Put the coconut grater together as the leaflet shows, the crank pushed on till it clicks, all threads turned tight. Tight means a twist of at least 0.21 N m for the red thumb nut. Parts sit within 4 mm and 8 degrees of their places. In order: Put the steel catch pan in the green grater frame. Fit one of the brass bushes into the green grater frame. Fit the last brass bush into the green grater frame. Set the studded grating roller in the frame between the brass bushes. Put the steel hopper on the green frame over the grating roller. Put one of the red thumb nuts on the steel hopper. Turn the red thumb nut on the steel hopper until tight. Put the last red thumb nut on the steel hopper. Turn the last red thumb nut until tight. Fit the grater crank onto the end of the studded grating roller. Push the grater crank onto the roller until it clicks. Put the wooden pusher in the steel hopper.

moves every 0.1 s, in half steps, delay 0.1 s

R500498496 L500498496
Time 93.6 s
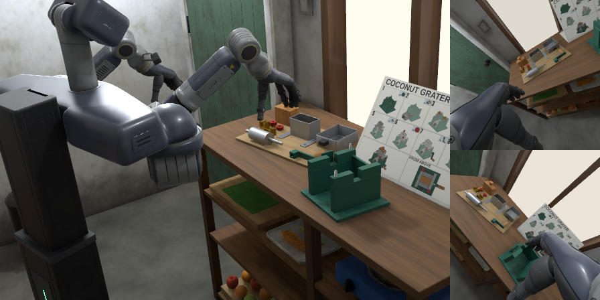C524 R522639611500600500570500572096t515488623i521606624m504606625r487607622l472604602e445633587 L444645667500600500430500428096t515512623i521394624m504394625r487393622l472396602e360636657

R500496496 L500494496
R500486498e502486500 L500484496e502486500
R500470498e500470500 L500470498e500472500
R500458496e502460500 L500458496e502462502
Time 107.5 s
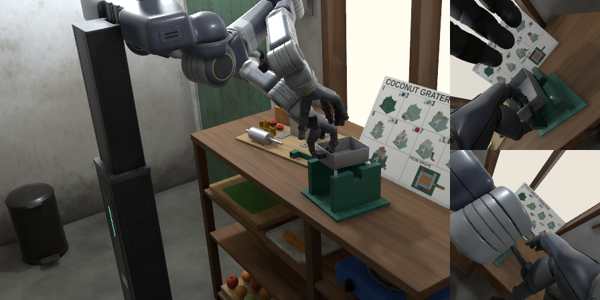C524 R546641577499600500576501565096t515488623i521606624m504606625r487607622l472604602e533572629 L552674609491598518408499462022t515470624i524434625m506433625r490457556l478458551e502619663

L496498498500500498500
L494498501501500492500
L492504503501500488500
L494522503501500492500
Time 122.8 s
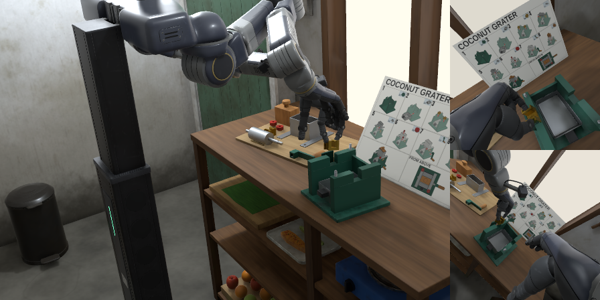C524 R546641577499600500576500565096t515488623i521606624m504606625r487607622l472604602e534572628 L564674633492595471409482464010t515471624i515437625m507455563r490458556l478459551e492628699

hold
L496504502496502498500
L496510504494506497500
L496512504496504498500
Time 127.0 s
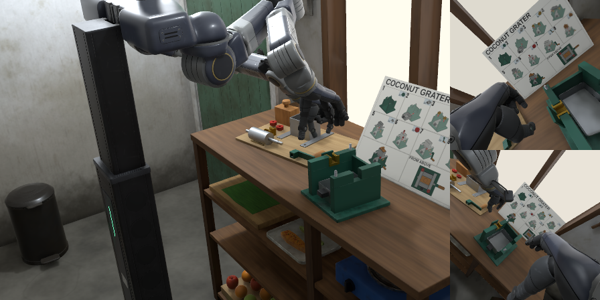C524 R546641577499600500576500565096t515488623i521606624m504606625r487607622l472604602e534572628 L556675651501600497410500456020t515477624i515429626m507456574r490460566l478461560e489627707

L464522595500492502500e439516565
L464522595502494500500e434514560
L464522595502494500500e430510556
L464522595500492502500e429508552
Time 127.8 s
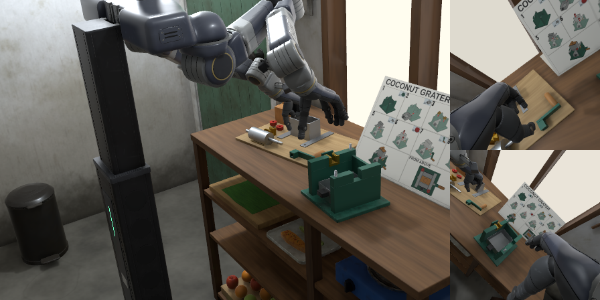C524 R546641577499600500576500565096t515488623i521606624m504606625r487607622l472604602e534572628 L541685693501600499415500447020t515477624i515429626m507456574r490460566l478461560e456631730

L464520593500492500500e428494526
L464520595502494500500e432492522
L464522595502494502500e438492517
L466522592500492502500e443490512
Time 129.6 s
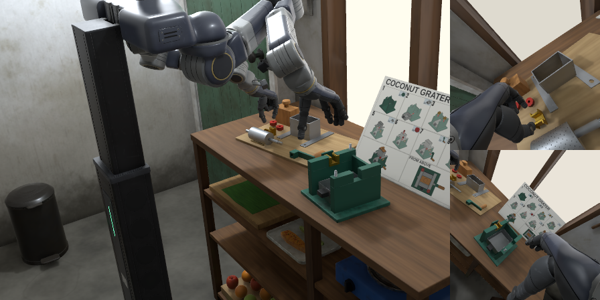C524 R546641577500600500576500565096t515488623i521606624m504606625r487607622l472604602e534572628 L524697741500600499423500437020t515477624i515429626m507456574r490460566l478461560e427626737

hold
hold
L498512498
L498528498502500502500
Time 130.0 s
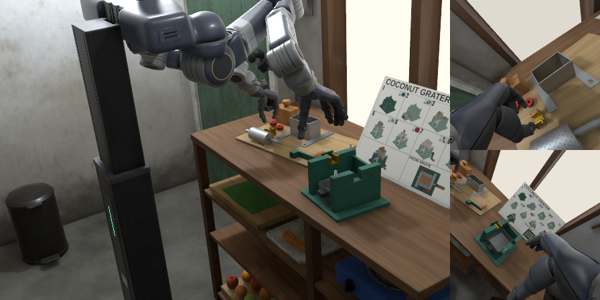C524 R546641577500600500576500565096t515488623i521606624m504606625r487607622l472604602e534572628 L524698741500600499423500437020t515477624i515429626m507456574r490460566l478461560e427627737

L500534498
L500534498
L498528498
L498520496
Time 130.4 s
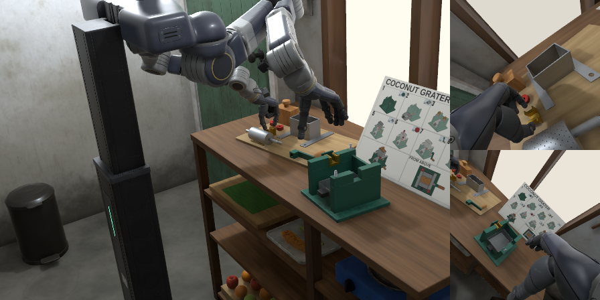C524 R546641577500600500576501565096t515488623i521606624m504606625r487607622l472604602e534572628 L524705741499600500423500437020t515477624i515429626m507456575r490460566l478461560e428630735

L498510498
hold
hold
Lt500496500i500505500
Lt500490500i500506500
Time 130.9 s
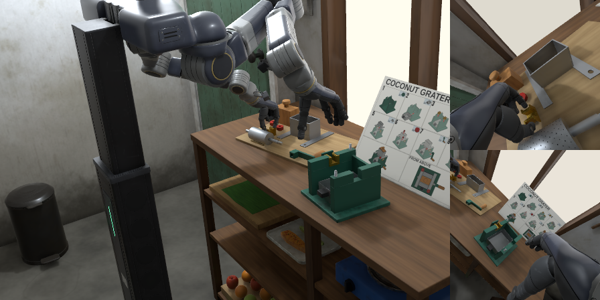C524 R546641577500600500576500565096t515488623i521606624m504606625r487607622l472604602e534572628 L524707741499600500423500437019t515477624i515429626m507456574r490460566l478461560e428632734

Lt500495500i500506500
Lt499496500i500506500
Lt500498499i501505498m499500499
Lt501491497i502511496m500500497r500499498l501499498
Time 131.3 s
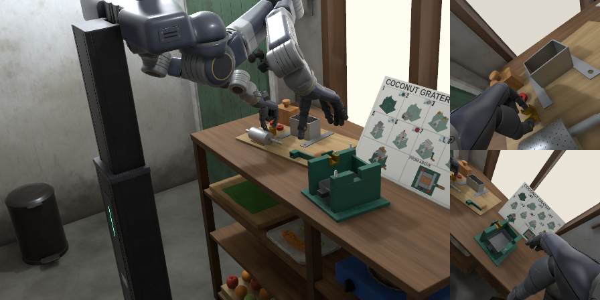C524 R546641577500600500576500565096t515488623i521606624m504606625r487607622l472604602e534572628 L524707741500600500423500437012t515472625i515435626m507456575r490460566l478461560e428632734

Lt502484495i503516495r500500497
Lt502482494i502515495m500500497l501499497
Lt502483495m500500497r500500497
Li502515495m500500497r500500497l500500498
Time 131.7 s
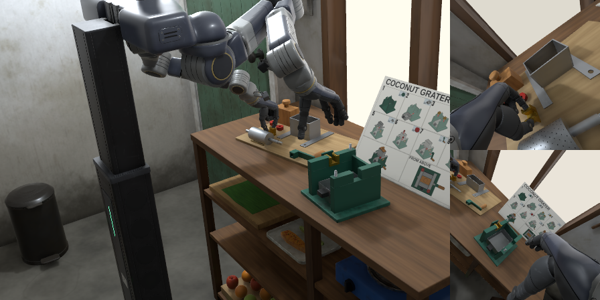C524 R546641577500600500576501565096t515488623i521606624m504606625r487607622l472604602e534572628 L524707741499600500423500437010t515471624i516436625m506456571r490460563l479460557e428632734

Lm500500497r500500497l500500498
Lm500500497r500500497l500500498
hold
L500494498m500500497r500499497l500499498e505492506
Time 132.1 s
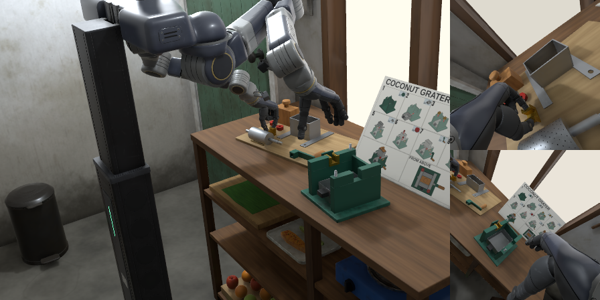C524 R546641577500600500576500565096t515488623i521606624m504606625r487607622l472604602e534572628 L524707741499600500423500437010t515471624i516436625m507456567r490460560l479460555e428632734

L500474498e501482510
L501452492498502498500m500500497l500499498e500474514
L509438471496504498500
L520436443496506500500m500499498r500499499l500499498
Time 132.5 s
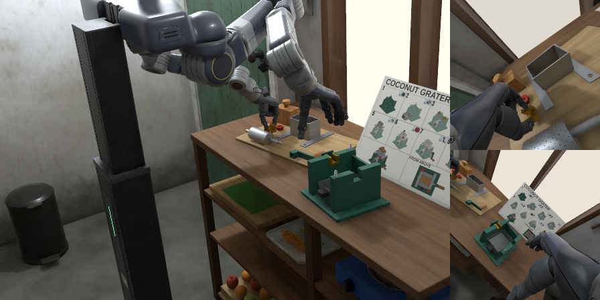C524 R546641577500600500576500565096t515488623i521606624m504606625r487607622l472604602e534572628 L524702740500600499422500437010t515471624i516436625m507456565r490459557l478459553e428629736

L529450420496506500500
L532470408494504501500e552502498
L535478403494504501500r499499499e560504495
L535478403494506501500e563508489
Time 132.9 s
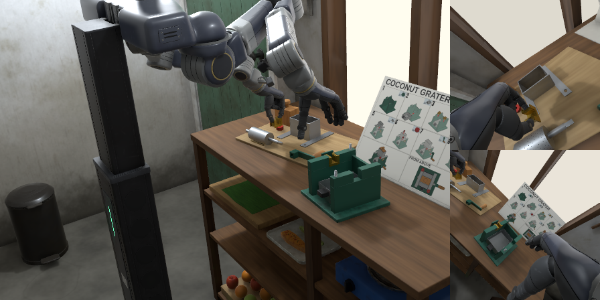C524 R546641577500600500576500565096t515488623i521606624m504606625r487607622l472604602e534572628 L531691722500600495420497441010t515471624i516436625m507455563r490458557l478458551e438627737

L534478404494506501500e565510485
L534478404494506501500e568508482
L534478404494506501500e572506478
L534478404494504501500e573504472
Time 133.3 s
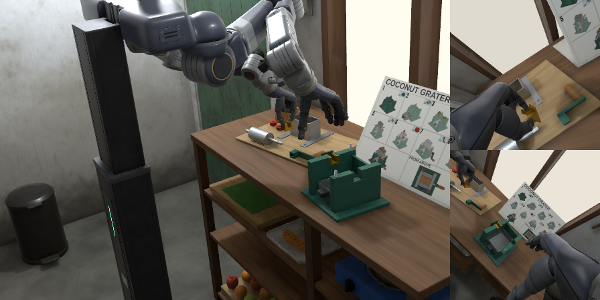C524 R546641577500600500576501565096t515488623i521606624m504606625r487607622l472604602e534572628 L539686700499600491417494445010t515471624i516436625m507455563r489458556l478458551e453629733

L534478404494504501500e575502467
L534478406494506501500e574500464
L534478406494506501500e572496460
L534478406494506499500e571494454
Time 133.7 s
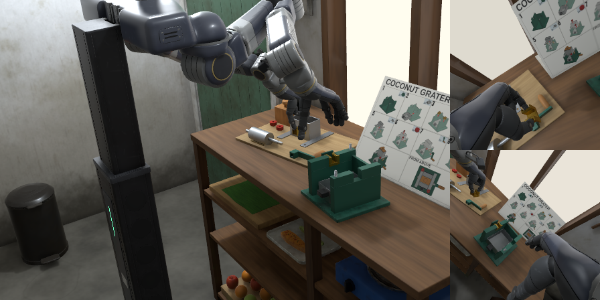C524 R546641577499600500576501565096t515488623i521606624m504606625r487607622l472604602e534572628 L546682682498599487415491448010t515471624i516436625m507455563r489458556l478458551e466629727

L534478406494504499500t503484495i501515495r500499500e569492450
L534478406494504501500e566490444
L534478406494506501500e564486441
L534478406494506501500e559486437
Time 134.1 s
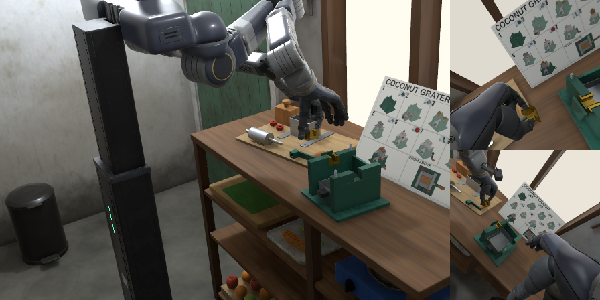C524 R546641577500600500576500565096t515488623i521606624m504606625r487607622l472604602e534572628 L554678660497598482413488451010t516471624i515436625m507455563r490457556l478458551e481628716

L534478406494506501500e555484433
L534478408494506499500e551482430
L532478408494504499500e546480428
L532478406494504501500e544476423
